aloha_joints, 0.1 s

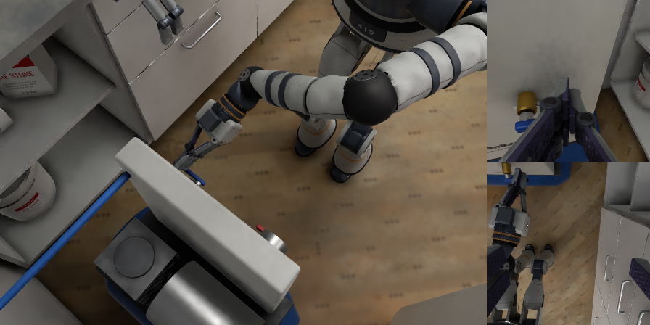R joints 163 41 70 77 -60 -109 35, 448 -266 992, 0 0 -100, 0 -100 0, 120. L joints 125 -15 55 84 -148 -67 119, 548 -139 714, 86 -17 -48, -19 -98 0, 0. Torso joints 337. Camera 748 213 1616, -29 -25 -92, -63 77 -1
[2.174, -0.259, 0.953, 1.459, -2.577, -1.171, 2.083, 0.00, 2.849, 0.709, 1.228, 1.338, -1.041, -1.895, 0.612, 1.00, 0.337]

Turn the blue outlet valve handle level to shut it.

[2.219, -0.210, 0.962, 1.591, -2.572, -1.246, 2.129, 0.00, 2.850, 0.709, 1.228, 1.338, -1.041, -1.896, 0.613, 1.00, 0.336]
